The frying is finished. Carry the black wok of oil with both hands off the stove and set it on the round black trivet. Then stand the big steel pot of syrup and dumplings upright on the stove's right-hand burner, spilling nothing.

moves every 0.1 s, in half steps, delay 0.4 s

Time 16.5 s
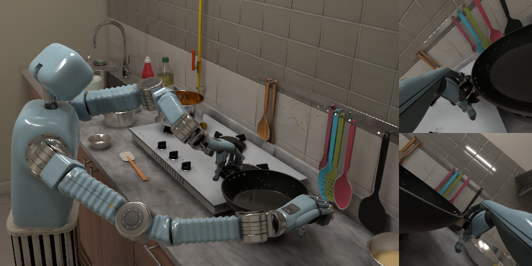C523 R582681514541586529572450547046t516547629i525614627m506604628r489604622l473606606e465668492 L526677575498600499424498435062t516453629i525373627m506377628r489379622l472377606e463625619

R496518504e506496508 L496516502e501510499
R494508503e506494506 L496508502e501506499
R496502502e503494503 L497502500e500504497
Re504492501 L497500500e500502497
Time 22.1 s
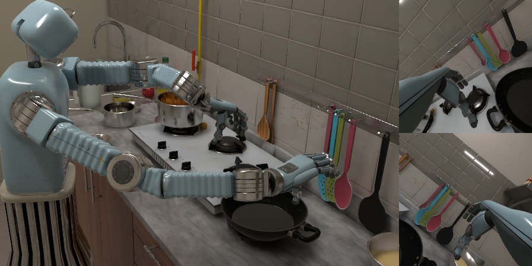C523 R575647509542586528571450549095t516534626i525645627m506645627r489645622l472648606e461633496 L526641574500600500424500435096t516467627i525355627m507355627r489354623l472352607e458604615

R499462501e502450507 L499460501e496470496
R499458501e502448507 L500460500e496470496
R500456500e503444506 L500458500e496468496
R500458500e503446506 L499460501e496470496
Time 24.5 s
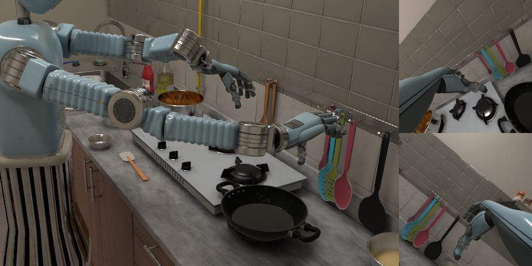C523 R576619509542586528571450549095t516534626i525645627m506645627r489645622l472648606e463594501 L526614574500600500424500435084t577413607i528313608m506312621r486327617l468343600e455585611

Lt501502503i496555527m500547531r502530523l503514514
Lt504505505i496560516m500572524r504559526l507539524
Lt504504505i498545501m500561508r504559513l509558517
Li499523498m500534498r503543500l506546504
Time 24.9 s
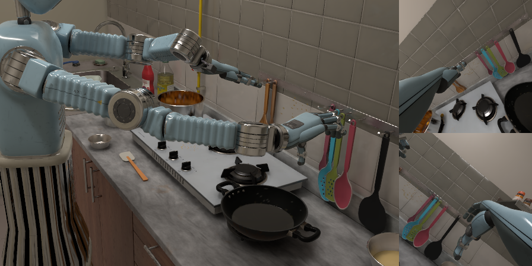C523 R576619509542586528571450549095t516534626i525645627m506645627r489645622l472648606e463594501 L526614574500600500424500435055t563362562i529298590m505283595r481298593l456326579e455585611

Li500511498r501521497l503528495
Li500506498m500507497r500511498
Lm500505497r500506498
L496500507
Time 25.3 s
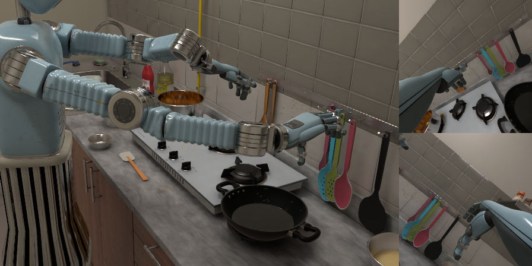C523 R576620509542586528571450549095t516534626i525645627m506645627r489645622l472648606e463594501 L526614574500600500424500435000t564365566i524364615m505355625r485355620l463367603e455585611

L491502519500498500500
L483506541501494499500e506498547
L475512562503492497500e506490572
L468514580503492497500e504492586
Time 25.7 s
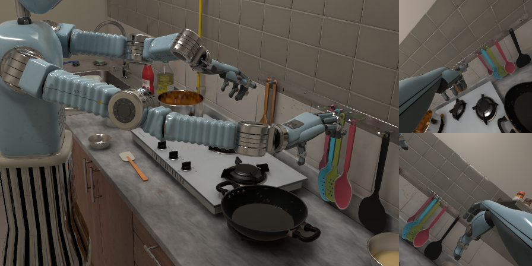C523 R576619509542586528571450549095t516534626i525645627m506645627r489645622l472648606e463594501 L526614574500600500424500435000t566366568i524376613m505370621r486378616l467394598e455585611

L461516590501490496500e498480598
L457518597501488496500e493464598
L456520599503488497500e486466594
L455518597504488498500e480472585
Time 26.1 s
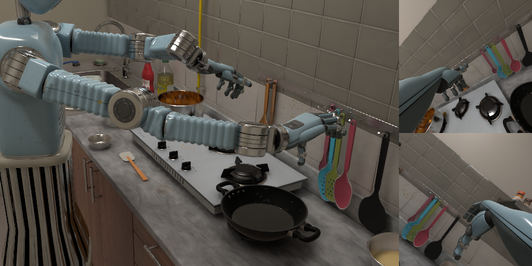C523 R576620509542586528571450549095t516534626i525645627m506645627r489645622l472648606e463594501 L523615582502600501426502433000t566366568i524376613m505370620r486379615l466394598e456585621

L453520596504488498500e475478581
L453520596503488497500e470476576
L452520595503486497500e467466570
L452520595503486497500e463454562
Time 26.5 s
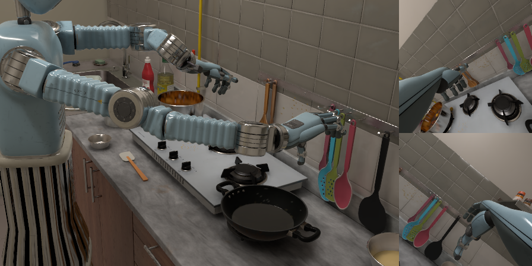C523 R576619509542586528571450549095t516534626i525645627m506645627r489645622l472648606e464594501 L514619602506600503432506427000t566366568i524376613m505370620r486379615l466394598e454580642

L450522593504488496500e459446558
L449522592504488496500e458446551
L447522591503488497500e453466555
L447522591503488497500e452490556
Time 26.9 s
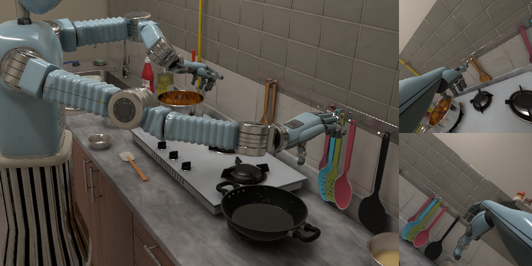C523 R576619509541586528571450549095t516534626i525645627m506645627r489645622l472648606e463594501 L504624623509599506439510422000t566366568i524376613m505370620r486379615l466394598e448575660

L446524592503488497500e448504558
L444522591503488497500e444508557
L444524588504488496500e441510557
Re501500501 L444524585504488496500e439510550
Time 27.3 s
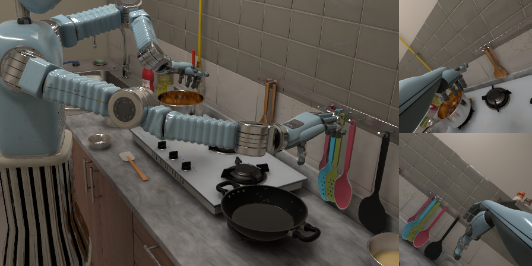C523 R576619509542586528571450549095t516534626i525645627m506645627r489645622l472648606e463594501 L493629643513599509446514417000t566366568i524376613m505370620r486379615l466394598e438565672

L441526585504488496500e436506544
Re500504500 L441526585503488497500
L441524582503490497500
L441526582503490494500
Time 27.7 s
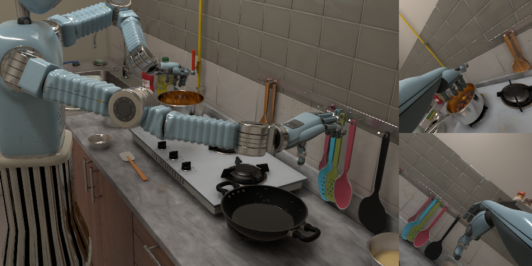C523 R576620509542586528571450549095t516534626i525645627m506645627r489645622l472648606e464593501 L482634663515598512454517413000t566366568i524376613m505370620r486379615l466394598e425566685

L439528582503488494500
L439526582504488496500
L437526581504488496500
L436526580503490494500
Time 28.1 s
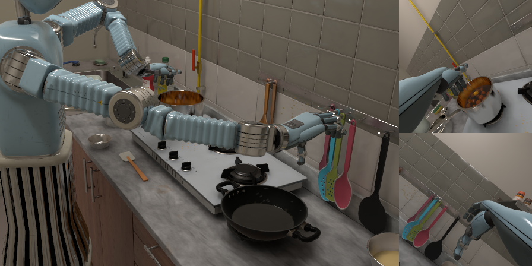C523 R576619509542586528571450549095t516534626i525645627m506645627r489645622l472648606e464594501 L469640682517597515461520410000t566366568i524376613m505370620r486379615l466394598e410567694

L438526577501490496500
L447522568503490497500
L458518553503492497500
L470512535503494497500
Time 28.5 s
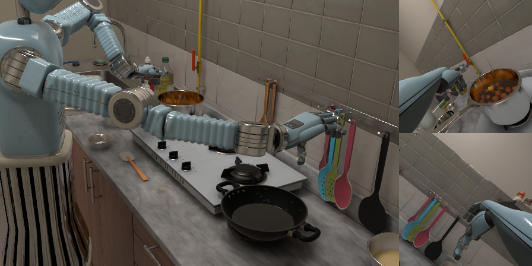C523 R576619509542586528571450549095t516534626i525645627m506645627r489645622l472648606e464594501 L456646700519596519470524408000t566366568i524376613m505370620r486379615l466394598e393569700

L481508523
L489504514
hold
L499500499
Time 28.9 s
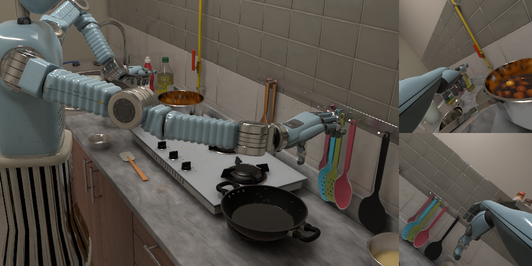C523 R576619509542586528571450549095t516534626i525645627m506645627r489645622l472648606e464594501 L444651715521595521477526406000t566366568i524376613m505370620r486379615l466394598e381568702

hold
hold
hold
L500510497
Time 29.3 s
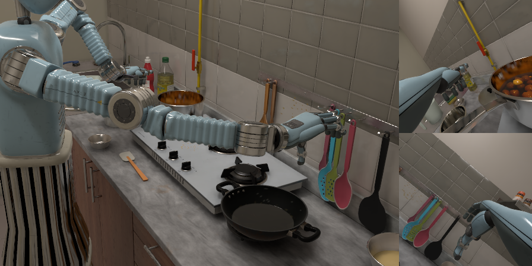C523 R576619509542586528571450549095t516534626i525645627m506645627r489645622l472648606e464594501 L441652719521595522478527406000t566366568i524376613m505370620r486379615l466394598e378568702

L500522492e524510501
L501540487e544520500
L502552483
L501554484
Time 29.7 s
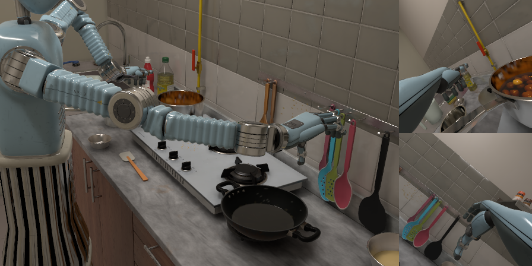C523 R576619509542586528571450549095t516534626i525645627m506645627r489645622l472648606e464594501 L441652718521595522478527406000t566366568i524376613m505370620r486379615l466394598e379568702

L500548486
L500538486e518536501
L501528487
L498518490
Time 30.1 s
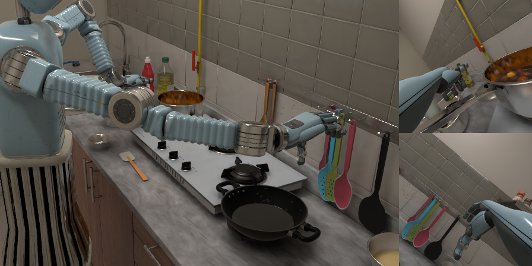C523 R576619509542586528571450549095t516534626i525645627m506645627r489645622l472648606e464594501 L442662715521595522478527406000t566366568i524376613m505370620r486379615l466394598e387572702

L500510494
L500504497
hold
hold
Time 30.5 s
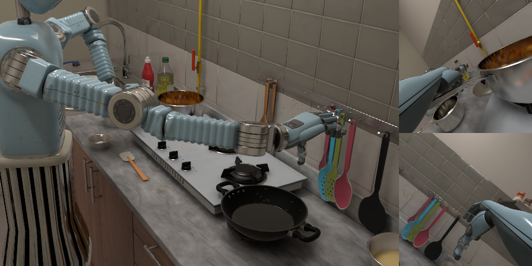C523 R576619509542586528571450549095t516534626i525645627m506645627r489645622l472648606e464594501 L442670712521595522478527406000t566366568i524376613m505370620r486379615l466394598e392580702

Li499519494m500521493r501520493l502515493
hold
Li499518493m500519492r501518492l502514493
Li500515490m500517489r501515489l501512491
Li500513489m500515489r500514489l501511490
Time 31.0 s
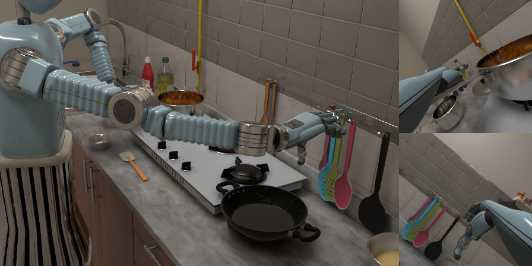C523 R576619509542586528571450549095t516534626i525645627m506645627r489645622l472648606e464594501 L442670712521595522478527406000t566366568i524376613m505370620r486379615l466394598e393581702

Li500512489m501514488r500513488l501510490
Li500510488m501511487r500511487l500508489
Li500510488m500511486r500510487l500507489
Li500510487m500511486r500510486l500507489
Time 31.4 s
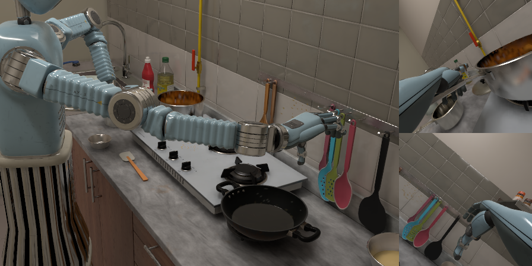C523 R576619509542586528571450549095t516534626i525645627m506645627r489645622l472648606e464594501 L442670712521595522478527406000t566366568i523400603m505397610r488403604l469414588e393581702

Li500509487m500511486r500510486l500507489
Li500502497m500507491r500506491l500504493
Li500499500m500499500r500500501l500500501
L499496499i501500500m500499500r500499500l500500501
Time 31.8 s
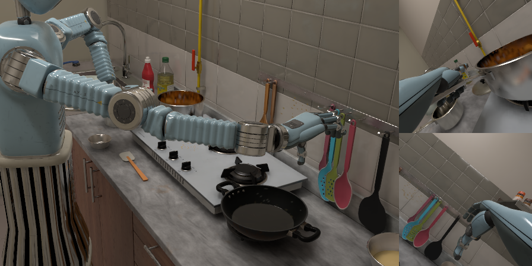C523 R576619509542586528571450549095t516534626i525645627m506645627r489645622l472648606e464594501 L442670712521595522478527406000t566366568i523416587m506414592r487420587l469426573e393581702

Li500500499
Lt499500499m500500499r500500499l500500499
Li500500498m500500498r500500499
L499496499499500499500t498499499
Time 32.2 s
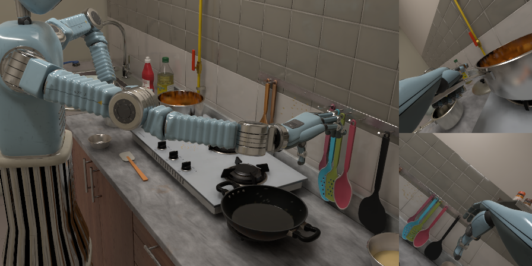C523 R576619509542586528571450549095t516534626i525645627m506645627r489645622l472648606e464594501 L442671712521595522478527406000t566366568i523422579m506424580r487428575l470432564e393581701

L501492499500500492500t495498499i500501498m500501497r500501498l500500499
L504486498501500484500t494498499i500501497m500501497r500501498
L506478500502500480500t495498499
L506472500502500477500t496499499m500501497r500500498l500500499e480502506
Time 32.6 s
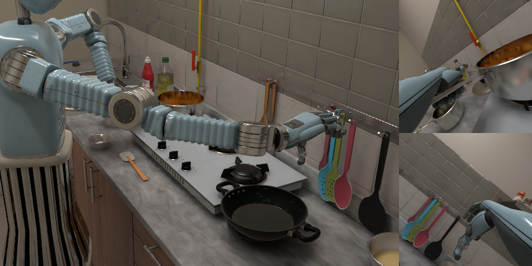C523 R576619509542586528571450549095t516534626i525645627m506645627r489645622l472648606e464594501 L442671712521595522478527406000t565366567i523422579m506422579r487427575l470431564e393581701

L507466498501500476500t497499499r500500498e476498505
L504460498501500476500i501499493r500500498l500500499
L504456498i501499492m500500496r500500498l500500499
L501456499r500500498
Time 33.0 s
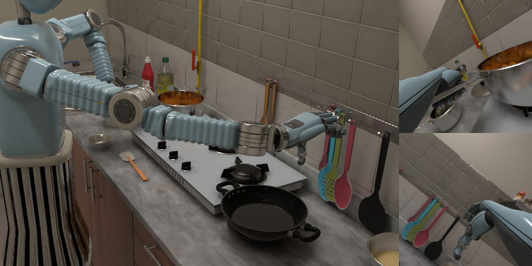C523 R576619509542587528571450549095t516534626i525645627m506645627r489645622l472648606e464594501 L443669712528593523481529406000t559364566i523424581m506423576r487428572l470431564e393582702

L497448497l500500499
L494454494501500484500i501498490r500500498
L496468496500500486500m500499495l500500499
L497480497
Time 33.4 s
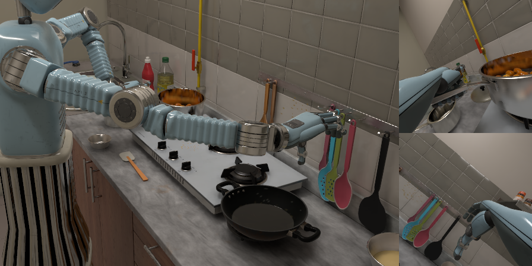C523 R576619509542587528571450549095t516534626i525645627m506645627r489645622l472648606e464594501 L444664712533591523482530406000t556363565i523427585m505425578r487428570l470431562e389580702

Li501498490m500499495r500500498l500500499
hold
L497486497498500482500l500500499
Lr500500498
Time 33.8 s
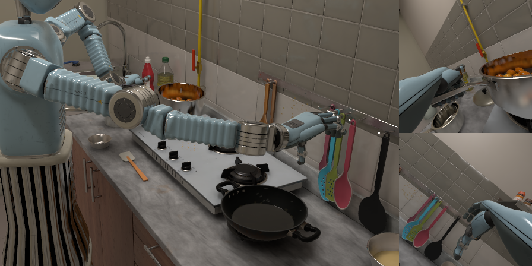C523 R576619509542586528571450549095t516534626i525645627m506645627r489645622l472648606e464594501 L444658712531592524482531407000t556363565i523428585m505426578r487429569l470431561e386576702

Ll500500499
Li501498490
Lr500500498
L498488493l500500499
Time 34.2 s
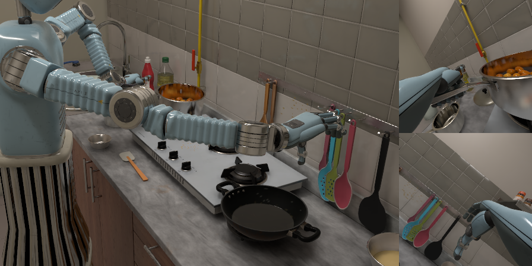C523 R576619509542587528571450549095t516534626i525645627m506645627r489645622l472648606e464594501 L444658713530592524481530407000t556363565i523428584m505426578r487429569l470431560e386576702

L503488491
L508486486498504479500
L514486480498506479500m500499495
L520486473496508475500l500500499
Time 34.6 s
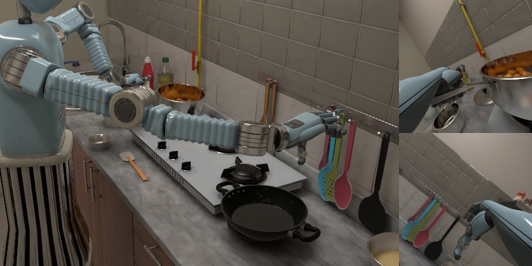C523 R576620509542587528571450549095t516534626i525645627m506645627r489645622l472648606e464594501 L444658713529593524481530407000t556363565i522428584m505426578r487429569l470431560e386576702

L527488465496510475500
L536486459495514473500
L543488452495516473500
L549488445495518473500e539516490
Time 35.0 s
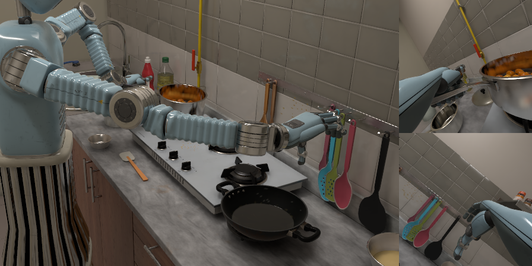C523 R576619510542587528571450549095t516534626i525645627m506645627r489645622l472648606e464594501 L446658710530592523479530407000t556363565i522428584m505426578r487429568l470431559e387576702

Re500500500 L555488439495520476500e545514490
L562486435494522478500r500500498e541518489
L566488430494522480500e534516491
Re500498500 L570488429494524480500e541520486
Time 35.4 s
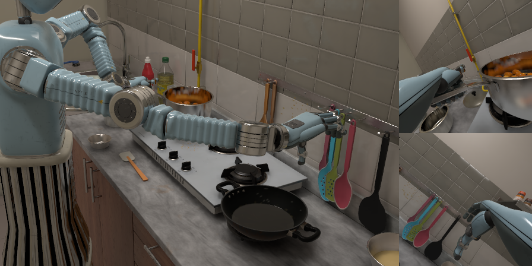C523 R576620509542587528571450549095t516534626i525645627m506645627r489645622l472648606e464594501 L454658702536591519471530409000t556363565i522428584m505427578r487429568l470432559e392580702

L570488429494524480500e538514486
Re500506500 L570488429492522482500e539518482
L570486429491522480500e535512483
Re499506499 L569488430490522482500e536514479
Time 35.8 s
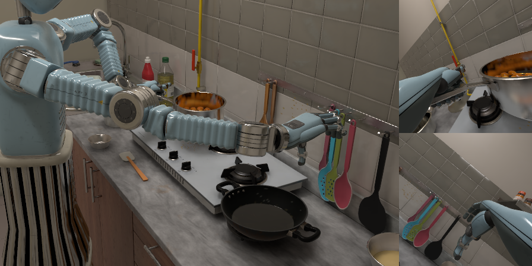C523 R576620509541587528572450549095t516534626i525645627m506645627r489645622l472648606e464593501 L468658688540591512458530414000t556363565i522429584m505427577r487430568l470432559e403582699

L570488432490522482500e533508482
L569488433490520482500e532510481
L568486435490520482500e528510482
L562486437488518483500e525508482
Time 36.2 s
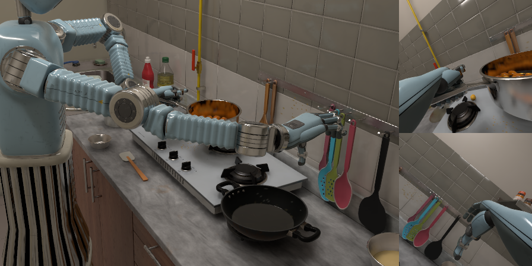C523 R576620509541587528572450549095t516534626i525645627m506645627r489645622l472648606e464593501 L484659673542591505444530423000t556363565i522429584m505427577r487430568l470432559e415585693

L556488443487516485500e522508482
L552490448487516485500e518510484
L547494453487514485500e515518484
L539500459487512485500e512524484
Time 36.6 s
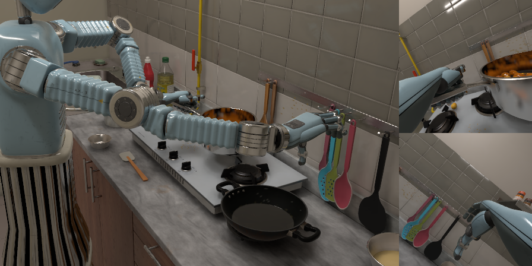C523 R576619509542586528571450549095t516534626i525645627m506645627r489645622l472648606e464594501 L501659658542591498432530433000t556363565i522429584m505427577r487430568l470432559e426587686

L532506467485510483500e508524488
L523510475484506485500e503524494
L512514484485504486500e498530496
L504514493485502486500e492528503
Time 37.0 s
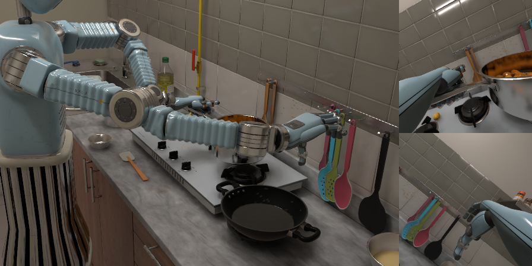C523 R576620509542587528571450549095t516534626i525645627m506645627r489645622l472648606e464594501 L513660646541591494425530441000t556363565i522429584m505427577r487430568l470432559e433588680

L499512499e489526506
Re500504500 L497506500e488518510
L494502500r500500498e488516510
Re500504500 L494498500e489512512
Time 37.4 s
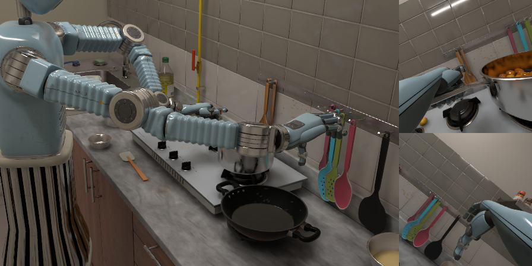C523 R576620509541587528572450549095t516534626i525645627m506645627r489645622l472648606e464594501 L519665640541591492422531446000t556363565i522429584m505427577r487430568l470432559e437593675

Le490508510
Le490508510
R497496500 Le490506510
Le490506510
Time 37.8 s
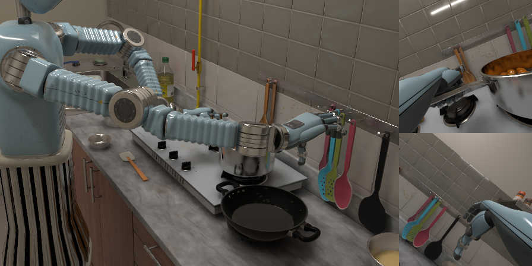C523 R576620509541587528571450549095t516534626i525645627m506645627r489645622l472648606e464593501 L520669640542590490422530446000t556363565i523428583m505427577r488430568l470432559e437595674

Le493504507
Le493504507
L499500499493498507500i501497495m500499500r500500503l500500502e489510509
Re500494500 Lt504501501i500485513m500487522r500490525l500493520
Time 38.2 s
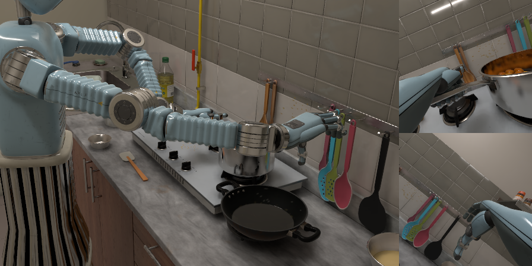C523 R576620509541587528571450549095t516534626i525645627m506645627r489645622l472648606e464595501 L520669640542590489422530445000t556363565i523428583m505427577r488430568l470432559e437596674

Lt507503502i501467526m500460540r500465542l498473535
L496504502493500493500t508503502i500459526m503453537r499456537l497464532
Lt506503502i501469514m500464518
R499498501 Li501485504m499486504r499485505
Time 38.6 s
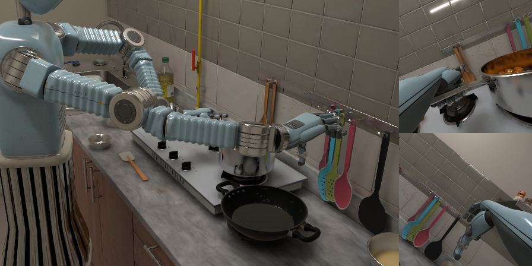C523 R576620509541587528572450549095t516534626i525645627m506645627r489645622l472648606e464593501 L520669640538592490421527445000t556363565i523428583m505426577r488430569l470432559e437595674

Li501489501m499489501r499490502l499495501
L496508502
Ll500499500
hold
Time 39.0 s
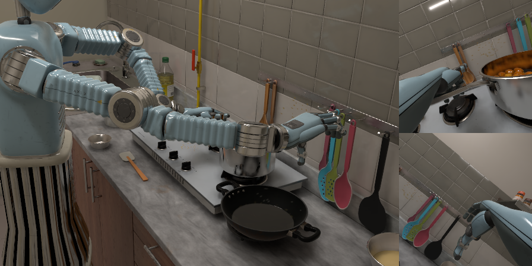C523 R576620509542586528571450549095t516534626i525645627m506645627r489645622l472648606e464594501 L520668640539591488421526444000t564366567i524387612m506381619r487389613l467399597e436596675

hold
L497502503
L500494506
L502480510
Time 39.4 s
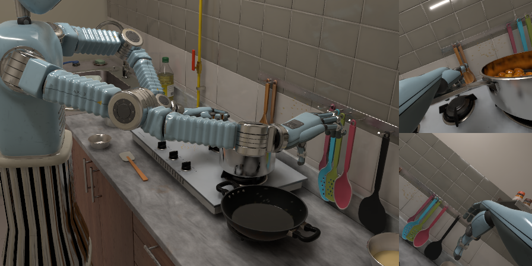C523 R576619509542586528571450549095t516534626i525645627m506645627r489645622l472648606e463594501 L520668640539591487421526444000t566367568i524377613m505371620r486380615l466394598e436596675

L507464513e497474509
L510448512e495458514
Re501494501 L510436512e493454516
R500500500 L509434511e490458513
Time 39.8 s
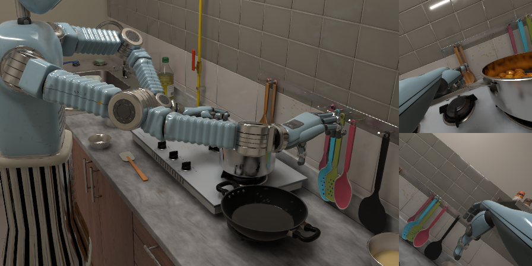C523 R576619509542586528571450549095t516534626i525645627m506645627r489645622l472648606e463594501 L520668640539591487421526444000t566367568i524376613m505371620r486379615l467394597e436595676

R500496503e501494501 L507440510e492460512
L504460507e494472506
Re499502499 L503474503
L501486501
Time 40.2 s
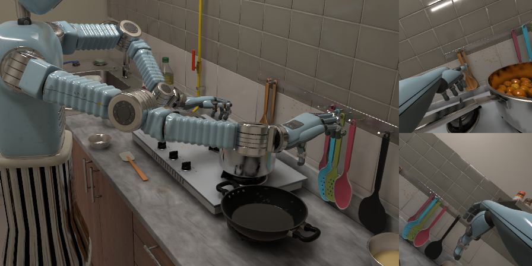C523 R576620509541587528572450549095t516534626i525645627m506645627r489645622l472648606e463595501 L522657643539591487421526444000t566367568i524376613m505371620r486379615l467394597e434588679

hold
hold
L500500500
hold
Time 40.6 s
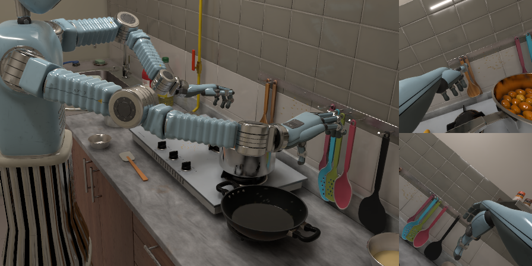C523 R576619509542586528571450549095t516534626i525645627m506645627r489645622l472648606e464593501 L524647644539591487421526444000t566367568i524376613m505371620r486379615l467394597e433581680

hold
hold
hold
hold
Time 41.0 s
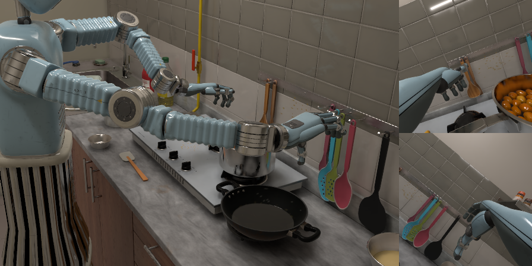C523 R576619509542586528571450549095t516534626i525645627m506645627r489645622l472648606e464593501 L524647644539591487421526444000t566367568i524376613m505371620r486379615l467394597e433581680

hold
hold
hold
hold
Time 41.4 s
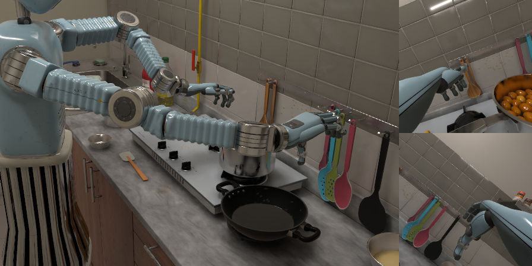C523 R576619509542586528571450549095t516534626i525645627m506645627r489645622l472648606e464593501 L524647644539591487421526444000t566367568i524376613m505371620r486379615l467394597e433581680

hold
hold
hold
hold
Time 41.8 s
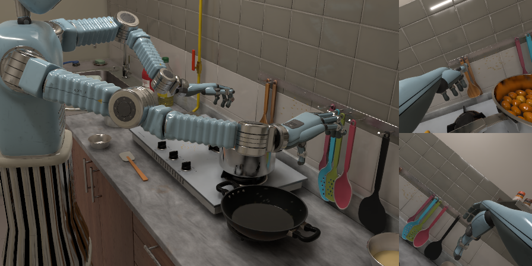C523 R576619509542586528571450549095t516534626i525645627m506645627r489645622l472648606e464593501 L524647644539591487421526444000t566367568i524376613m505371620r486379615l467394597e433581680

hold
hold
hold
